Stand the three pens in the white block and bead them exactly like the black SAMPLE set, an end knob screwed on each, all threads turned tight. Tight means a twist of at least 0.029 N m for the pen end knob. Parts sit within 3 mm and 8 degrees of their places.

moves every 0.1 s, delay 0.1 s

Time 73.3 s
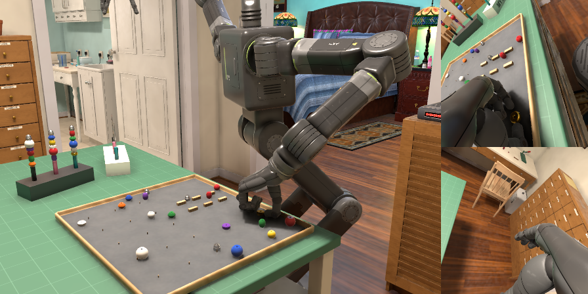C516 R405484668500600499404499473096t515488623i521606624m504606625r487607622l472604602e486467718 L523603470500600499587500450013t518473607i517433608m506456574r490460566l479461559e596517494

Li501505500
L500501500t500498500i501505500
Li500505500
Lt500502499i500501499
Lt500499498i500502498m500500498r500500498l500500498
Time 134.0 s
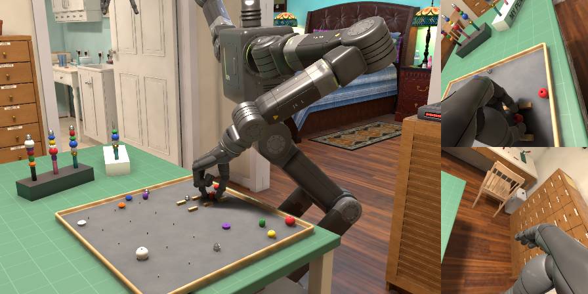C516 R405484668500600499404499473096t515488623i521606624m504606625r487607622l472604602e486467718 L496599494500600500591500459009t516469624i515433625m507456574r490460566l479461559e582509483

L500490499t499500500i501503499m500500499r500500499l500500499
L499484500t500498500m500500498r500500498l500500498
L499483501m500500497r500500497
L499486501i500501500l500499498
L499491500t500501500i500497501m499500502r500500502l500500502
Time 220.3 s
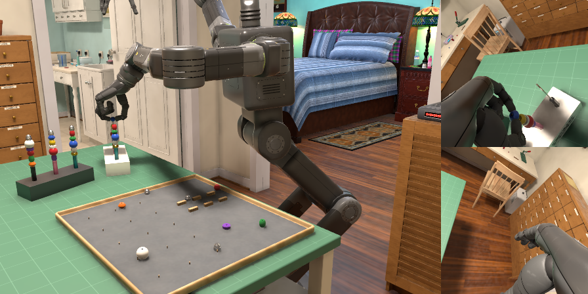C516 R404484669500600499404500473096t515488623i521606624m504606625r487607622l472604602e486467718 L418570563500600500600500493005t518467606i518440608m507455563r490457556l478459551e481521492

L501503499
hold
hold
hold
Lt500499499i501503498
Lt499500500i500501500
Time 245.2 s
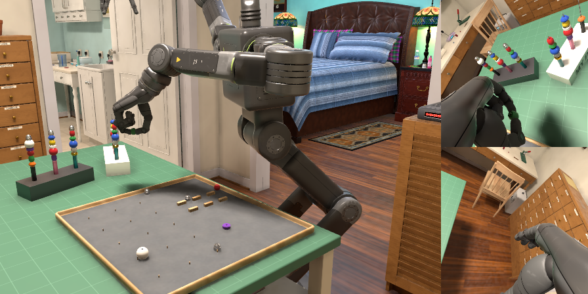C516 R405484668500600499404499473096t515488623i521606624m504606625r487607622l472604602e486467718 L441565517500600499599500483002t518466606i518442608m506455563r490457556l478458551e528521470

L470488543
L471489544
L472490545e448494520
L475492546
L476493548
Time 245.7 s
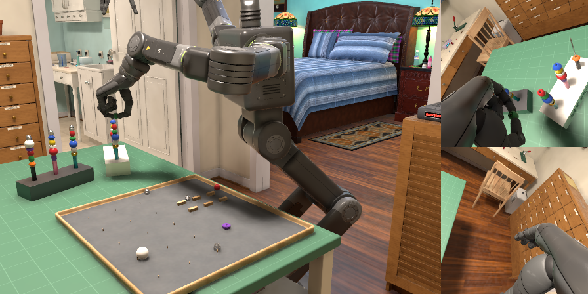C516 R404484668500600499404500473096t515488623i521606624m504606625r487607622l472604602e486467718 L427561537500600500599500483002t518466606i518442608m506455563r490457556l478458551e505520476

L478496549
L480498549
L485502549e463497533
L489505549e466498535
L495508542e473501531
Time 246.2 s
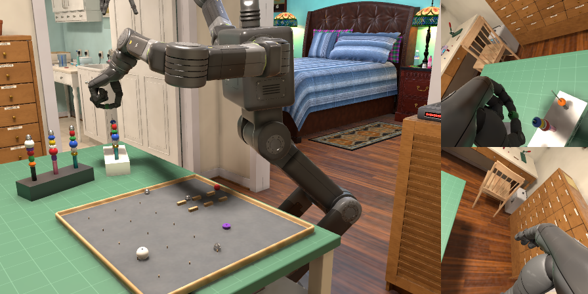C516 R404484669500600499404500473096t515488623i521606624m504606625r487607622l472604602e486467718 L414560565500600500599500483002t518466606i518442608m506455563r490457556l478458551e478518495

L500509531
L502507518
L502503509
hold
hold
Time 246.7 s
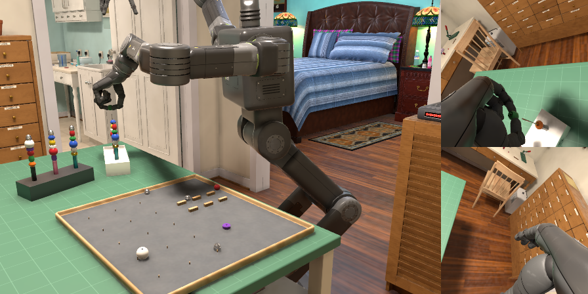C516 R404484669500600499404500473096t515488623i521606624m504606625r487607622l472604602e486467718 L413563578500600500599500483002t518466606i518442608m506455563r490457556l478458551e472520502

hold
L501500500
L502502500
L503503500
L502504499
L501504499
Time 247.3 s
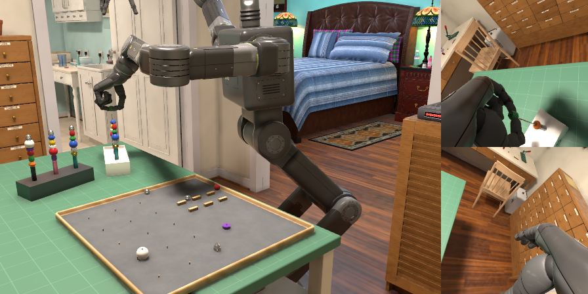C516 R404484669500600499404500473096t515488623i521606624m504606625r487607622l472604602e486467718 L413564578500600500599500483002t518466606i518442608m506455563r490457556l478458551e472521502

L501504499
L501504499
L501504499
L501504499
L501503500
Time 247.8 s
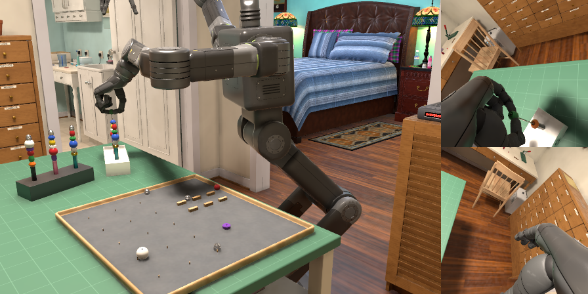C516 R404484669500600499404500473096t515488623i521606624m504606625r487607622l472604602e486467718 L413567578500600500599500483002t518466606i518442608m506455563r490457556l478458551e472522502

hold
hold
hold
L501504499
L501511499
L501520499
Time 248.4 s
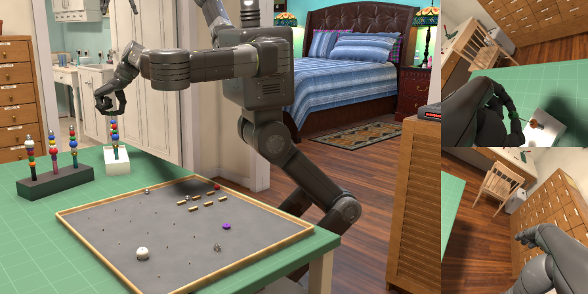C516 R404484669500600499404500473096t515488623i521606624m504606625r487607622l472604602e486467718 L413569578500600500599500483002t518466606i518442608m506455563r490457556l478458551e472524502

L501524499
L501523499
L501519499e501508500
L501513499
L501507499
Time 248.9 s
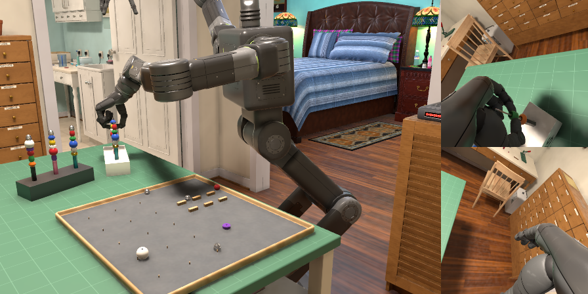C516 R404484669500600499404500473096t515488623i521606624m504606625r487607622l472604602e486467718 L413581578500600500599500483002t518466606i518442608m506455563r490457556l478458551e473530502

hold
L501500499
hold
hold
Lt500498499i501504498
Lt500499500i500501500
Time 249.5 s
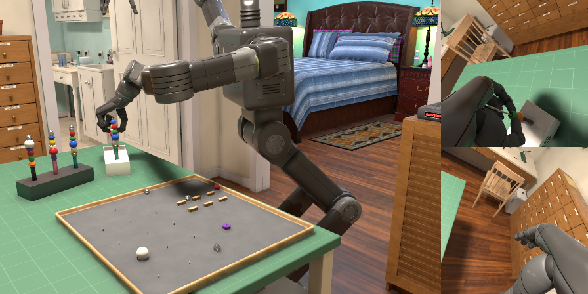C516 R404484669500600499404500473096t515488623i521606624m504606625r487607622l472604602e486467718 L413582578500600500599500483002t518466606i518442608m506455563r490457556l478458551e473530502

Lt500501500i500499500
Li500499500
Lt500502500i500498499
Lt500503500i500498499
Lt500506501i499493500m500500502r500501501l500501501
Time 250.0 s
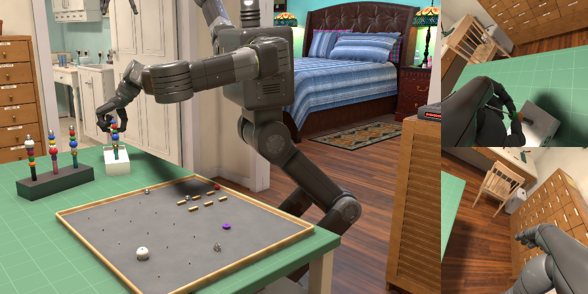C516 R404484669500600499404500473096t515488623i521606624m504606625r487607622l472604602e486467718 L413582578500600500599500483005t518468606i518440608m506455563r490457556l478458551e473530502

Lm500501505r500501502
Lt499503500m500502507r500502506l501502505
Lm500501507r500501504l501501504
Lm500500505r500501506l501501506
Lm500499503r500501505
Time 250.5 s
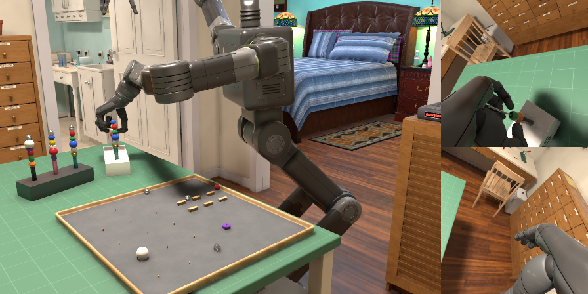C516 R404484669500600499404500473096t515488623i521606624m504606625r487607622l472604602e486467718 L413582578500600500599500483013t517473606i517434608m506457571r490459561l478460555e473530502

L501497499m500499502r500502503l501501503
L501491499r500500502
L501482499m500500501r500500501l500500501
L501472500
L502463499500501500500
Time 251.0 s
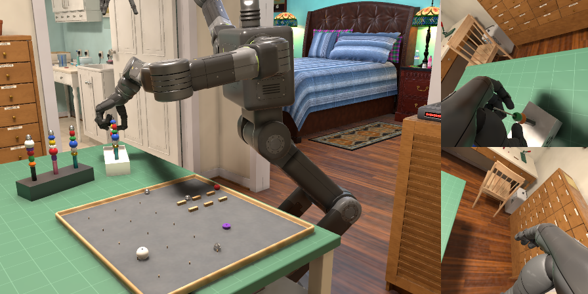C516 R404484669500600499404500473096t515488623i521606624m504606625r487607622l472604602e486467718 L413577578500600500599500483013t517473606i517433608m506456574r490460566l479461559e473527502

L509459493500502500500e504476493
L517461485500503500500
L528477475500505500500
L537493467500507500500
L541505464500508499500
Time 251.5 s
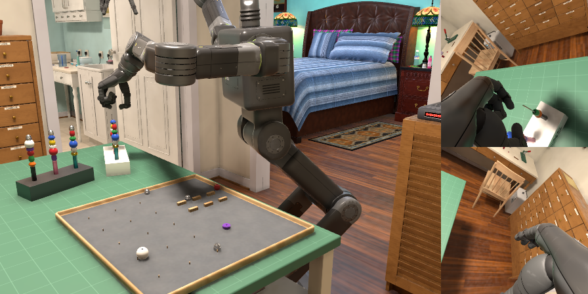C516 R404484669500600499404500473096t515488623i521606624m504606625r487607622l472604602e486467718 L422561571499600499597501477013t517473606i517433608m506456574r490460566l478461560e482520491

L541510464500509499500
L540514466500510499500e550505465
L539516466500510499500
L539516466500510500500
L539517466500511500500
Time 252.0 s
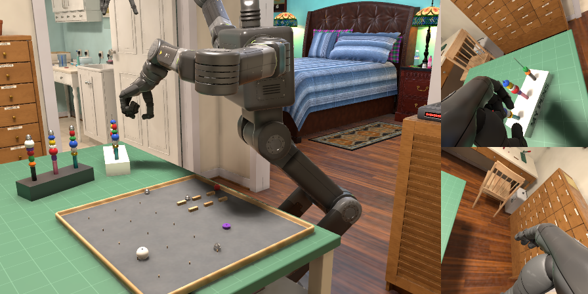C516 R404484669500600499404500473096t515488623i521606624m504606625r487607622l472604602e486467718 L444568553500600499592500461013t517473606i517433608m506456574r490460566l478461560e510523474

L538518466500511499500
L538519466500511499500
L538520467500511499500
L538521467500511500500
L537520467500511500500
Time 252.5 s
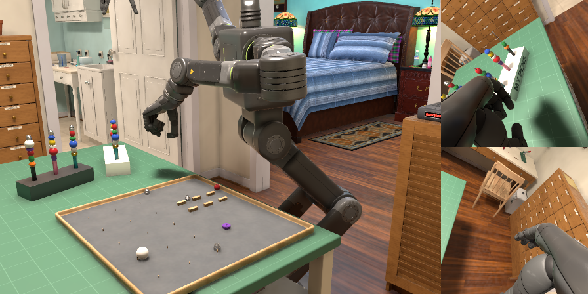C516 R405484668500600499404499473096t515488623i521606624m504606625r487607622l472604602e486467718 L465578536500600500582500443013t517473606i517433608m506456574r490460566l478461560e545523470

L537520467500510500500
L537522467500510499500
L536522468500510499500
L536522468500509500500e539491515
L535521468499508500500
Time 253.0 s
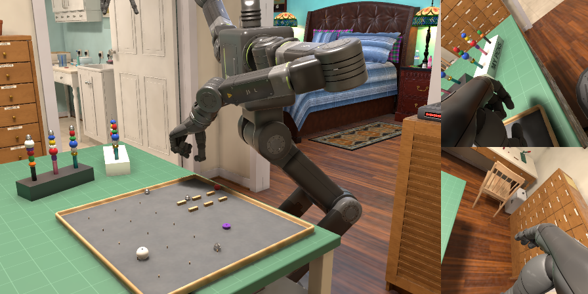C516 R405484668500600499404499473096t515488623i521606624m504606625r487607622l472604602e486467718 L485589519500600500571500430013t517473606i517433608m506456574r490460566l478461560e572517477

L529518473499506500500
L522514480500505499500
L514509487
L507505493500502500500
hold
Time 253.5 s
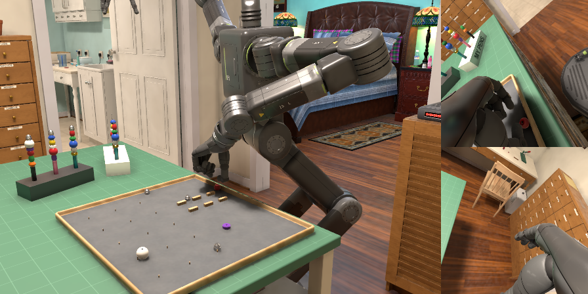C516 R405484668500600499404499473096t515488623i521606624m504606625r487607622l472604602e486467718 L498597509500600500565500424013t517473606i517433608m506456574r490460566l478461560e580515482

hold
hold
hold
hold
L498500501
L497500501
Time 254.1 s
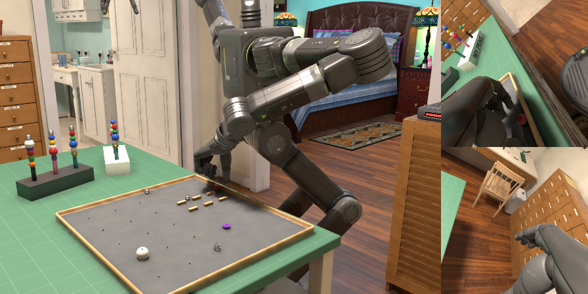C516 R405484668500600499404499473096t515488623i521606624m504606625r487607622l472604602e486467718 L498597508499600500564500424013t517473606i517433608m506456574r490460566l478461560e580515482

hold
hold
hold
L500506499
L500511499
L500513500
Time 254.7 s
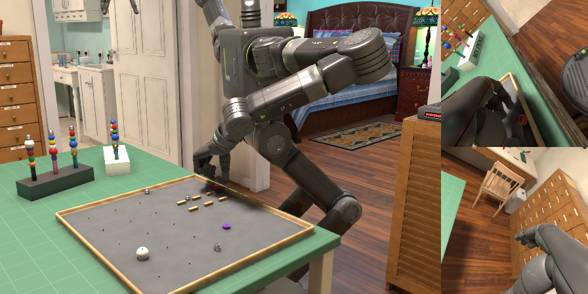C516 R405484668500600499404499473096t515488623i521606624m504606625r487607622l472604602e486467718 L498598508499600500564500424013t517473606i517433608m506456574r490460566l478461560e579515481

L499511500
L499508500
L499505500
hold
L500501500
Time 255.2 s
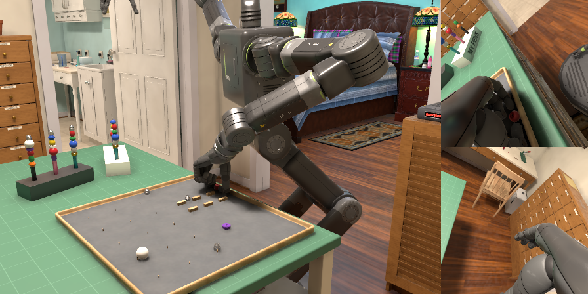C516 R405484668500600499404499473096t515488623i521606624m504606625r487607622l472604602e486467718 L498604508499600500564501424013t517473606i517434607m506456574r490460566l478461560e577516480

hold
hold
Lt501495500i501505500
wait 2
Lt500498500i500504500
Li500504500
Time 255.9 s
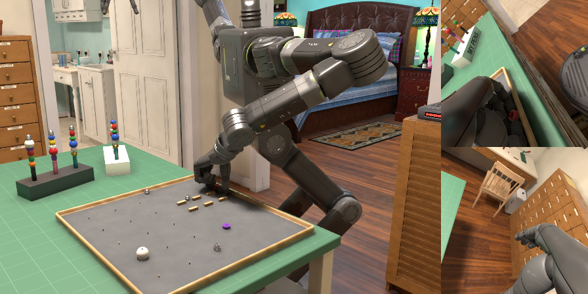C516 R405484668500600499404499473096t515488623i521606624m504606625r487607622l472604602e486467718 L498604508499600500564500424006t518469606i518438607m506456574r490460566l478461560e577516480

Lt500498500i500504501
Lt500500499i500501500
Lt500498498i500502498m500500497r500500497l501500498
L499501499t500497498
Lt501496499i501504499m500500497r500500497l501500497
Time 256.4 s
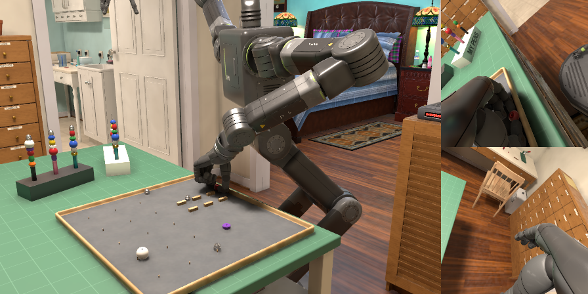C516 R405484668500600499404499473096t515488623i521606624m504606625r487607622l472604602e486467718 L498604508499600500564501424004t517468605i518440607m506456572r490460564l479461558e576516480

Lm500500497r500500497l501500497
Lm500500497
Lt500496499i500505499m500500497r500500497l500500498
L499498500t500496498m500500497r500499497l500500498
L500494500
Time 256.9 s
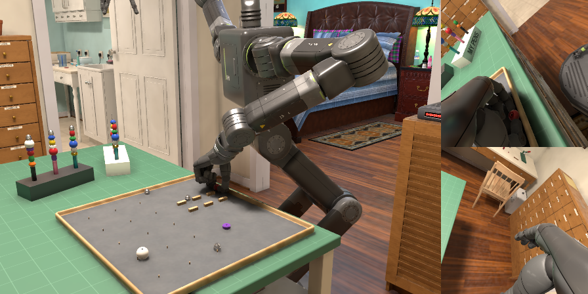C516 R405484668500600499404499473096t515488623i521606624m504606625r487607622l472604602e486467718 L498604508499600500564501424003t518467606i518441607m506456568r490460560l479461555e577516480

L498488501m500500497r500499497l500499498
L494482504
L484481513
L471483525i501505497m500499498r500499499l500499499
L461485533
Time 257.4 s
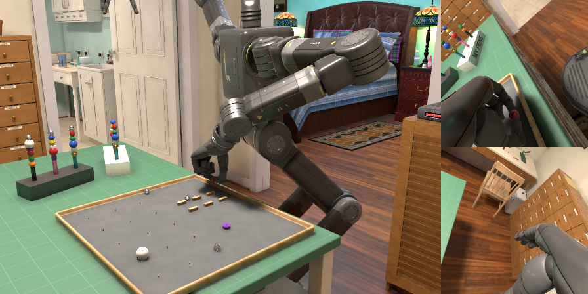C516 R405484668499600499404499473096t515488623i521606624m504606625r487607622l472604602e486467718 L494596512499600500564500424003t518467606i518441608m506456564r490459557l478460552e574516478

L458484535
L459482534r499499499l500499499
L461480535500500500500
L460480535
L460479534e442507496
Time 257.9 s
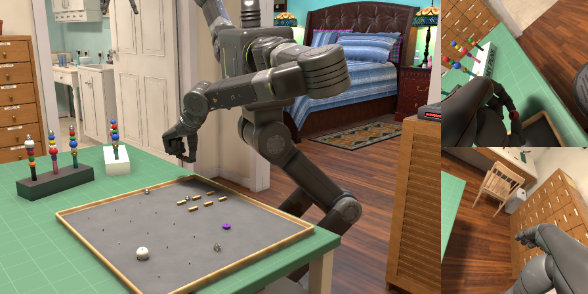C516 R405484668500600499404499473096t515488623i521606624m504606625r487607622l472604602e486467718 L472587530500600500564500423004t518467606i518441608m506455563r490458556l478458551e547524470

L460479534e441502500
L461479534
L461480534
L462479533
L461479534
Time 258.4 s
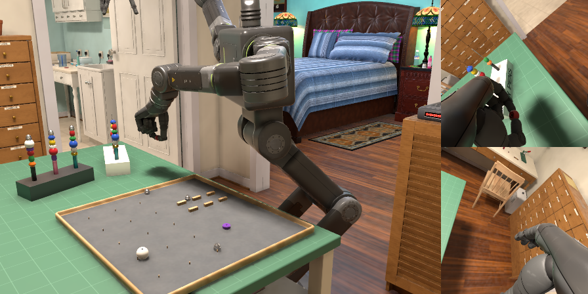C516 R404484668500600499404499473096t515488623i521606624m504606625r487607622l472604602e486467718 L451577547500600500564500423004t518467606i518441608m506455563r489458556l478458551e516525473

L462480534
L461481534e450491524
L461482534
L461484534
L461486535
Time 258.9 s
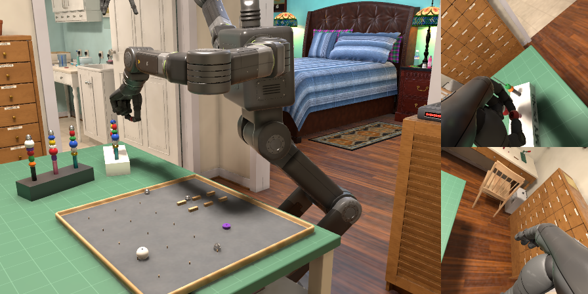C516 R404484669500600499404500473096t515488623i521606624m504606625r487607622l472604602e486467718 L429567565500600500564499423004t518467606i518441607m506455563r489458556l478458551e489521486

L464489532
L470493526
L479497517
L489499509t499497499r500499500
L496499503
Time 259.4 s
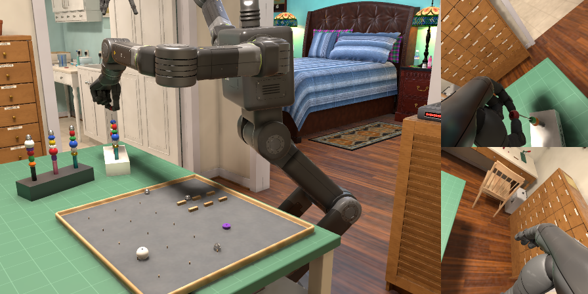C516 R404484669500600499404500473096t515488623i521606624m504606625r487607622l472604602e486467718 L413564578500600500564499423004t518467606i518441607m506455563r489458556l478458551e475520498

Le500496500
hold
hold
hold
hold
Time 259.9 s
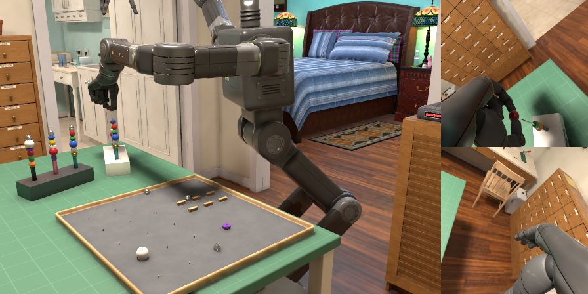C516 R404484669500600499404500473096t515488623i521606624m504606625r487607622l472604602e486467718 L412563579500600500564500423004t517467607i518441607m506455563r490457556l478458551e475519498

L502499499
L503499498
L503498498
hold
hold
hold
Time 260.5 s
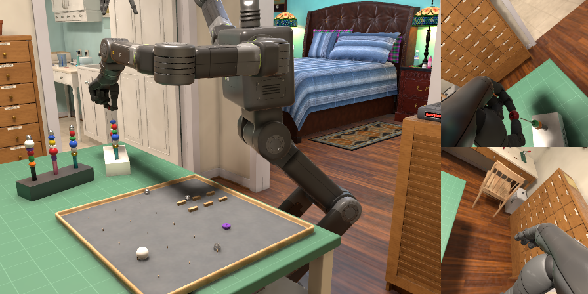C516 R404484669500600499404500473096t515488623i521606624m504606625r487607622l472604602e486467718 L413563578500600500564500423004t517467607i518441607m506455563r490457556l478458551e476519498

L501500500
L502502500
L503504499
L502505499
L501505499
L501504500
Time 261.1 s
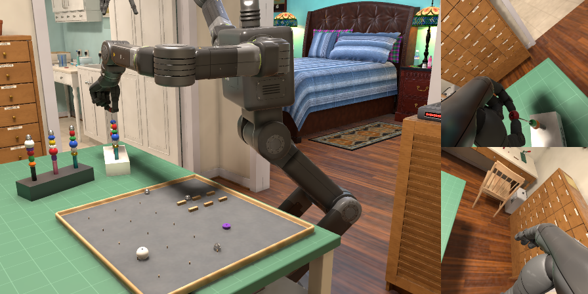C516 R404484669500600499404500473096t515488623i521606624m504606625r487607622l472604602e486467718 L413566578500600500564500423004t517467607i518441607m506455563r490457556l478458551e476520498

L501504500
L501503500
L501503499
hold
hold
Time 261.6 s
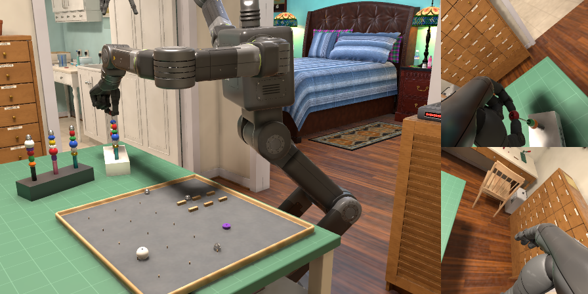C516 R404484669500600499404500473096t515488623i521606624m504606625r487607622l472604602e486467718 L413568579500600500564500423004t517467607i518441607m506455563r490457556l478458551e476522498

hold
L501506499
L501514499
L501520499
L501521499
L501516499
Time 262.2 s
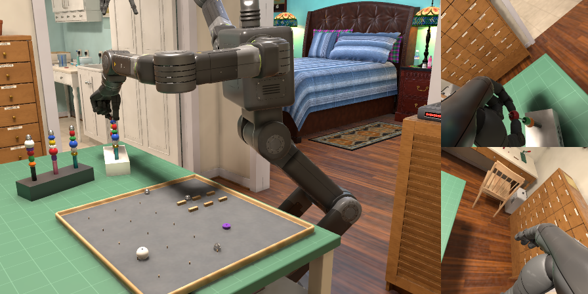C516 R404484669500600499404500473096t515488623i521606624m504606625r487607622l472604602e486467718 L413574578500600500564500423004t517467607i518441607m506455563r490457556l478458551e476526498

L501509499
L501502499
hold
hold
hold
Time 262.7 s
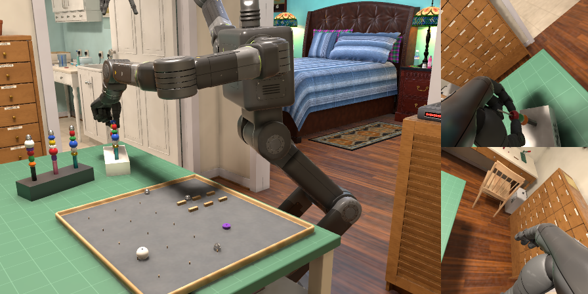C516 R404484669500600499404500473096t515488623i521606624m504606625r487607622l472604602e486467718 L413578578500600500564500423004t517467607i518441607m506455563r490457556l478458551e476527498

Lt500498499i500502499
Lt500500499i500501500
Lt500501500i500499500
Lt500502500i500499500
Lt500503500i500498499
Lt500503501i500497500
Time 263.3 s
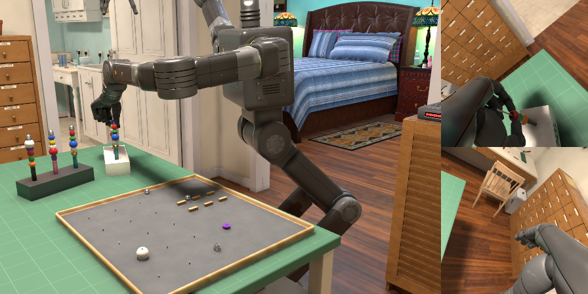C516 R404484669500600499404500473096t515488623i521606624m504606625r487607622l472604602e486467718 L413578578500600500564500423006t517469607i518439608m506455563r490457556l478458551e476527498

Lt500505500i499494500m500501504r500502504l501501503
Lt500503500m500502507r500501503l500501503
Lm500502507r500502507l501502506
Lm500500506r500500504l500501503
Lm500499504r500500504l500500503
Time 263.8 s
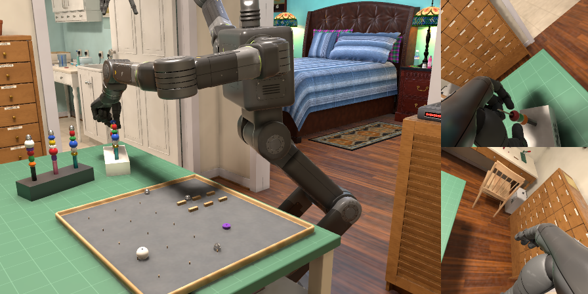C516 R404484669500600499404500473096t515488623i521606624m504606625r487607622l472604602e486467718 L413578578500600500564500423013t517474607i517433608m506457570r490459561l478460556e476527498

Lm500499503r500500502l500500502
L501495500r500500502
L501487500m500500501
L501476500m500500501r500500501l501500501
L501465499r500501501e499480500
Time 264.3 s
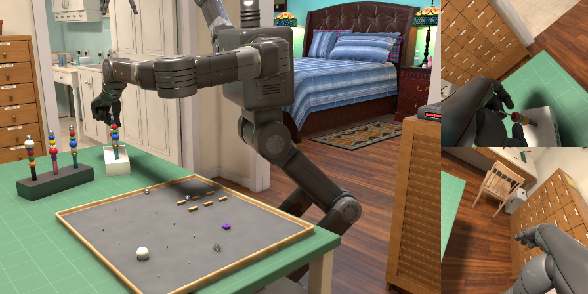C516 R404484669500600499404500473096t515488623i521606624m504606625r487607622l472604602e486467718 L413576578500600500564500423014t517474607i517433608m506457574r490459564l478460558e476526498

L507464490500499500500e507478491
L518470474500497500500r500501501l500501501
L527481461500496500500
L531492455500495500500
L532501454500495499500
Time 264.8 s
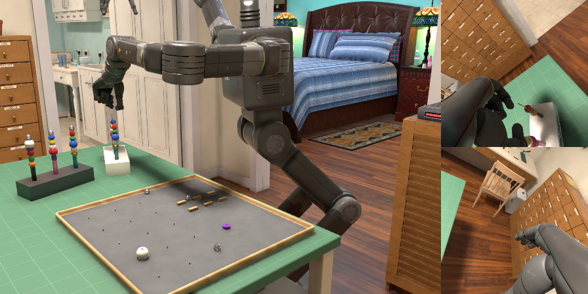C516 R404484669500600499404500473096t515488623i521606624m504606625r487607622l472604602e486467718 L421561567499600500568500426014t517474607i517433608m506457574r490460566l478461560e488518486

L532506454500494499500
L532508455500494499500e549502472
L532509455500494500500e553501475
L532511454500493500500
L531512455500493499500
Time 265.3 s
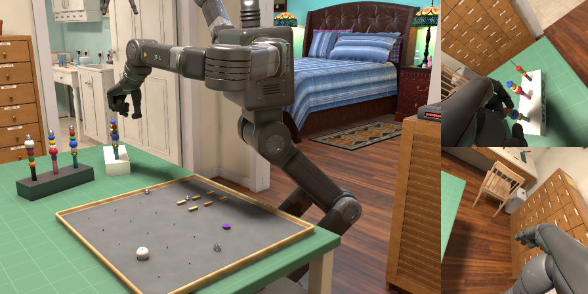C516 R404484669500600499404500473096t515488623i521606624m504606625r487607622l472604602e486467718 L438564544499600500575501434014t517474607i517433608m506457574r490460566l478461560e516520473

L531512455500493499500
L531512455500493499500
L530513455500493500500
L530514456499492500500
L530515456499492499500
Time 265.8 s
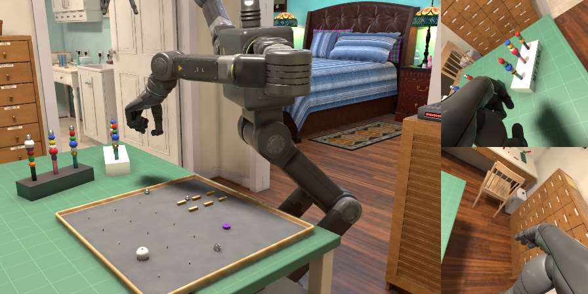C516 R404484668500600499404500473096t515488623i521606624m504606625r487607622l472604602e486467718 L455571520499600500584501445014t517474607i517433608m506457574r490460566l478461560e547521470

L530515456500493499500
L530515456500493500500
L530515456500492500500
L530515456500492499500e539496513
L529515456500493499500
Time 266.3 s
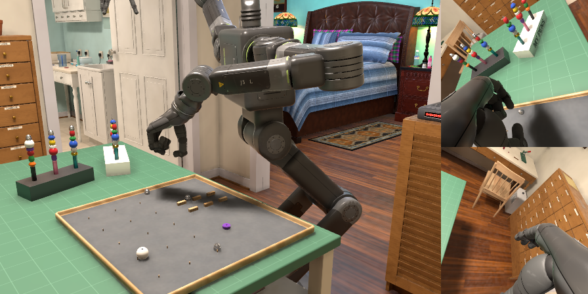C516 R405484668500600499404499473096t515488623i521606624m504606625r487607622l472604602e486467718 L472580498500600500591500458014t517474607i517433608m506457574r490460566l478461560e571518476

L529516456500493500500
L529517457500493500500
L529516457499494500500
L529517456499494499500
L529517457500494499500e513503508
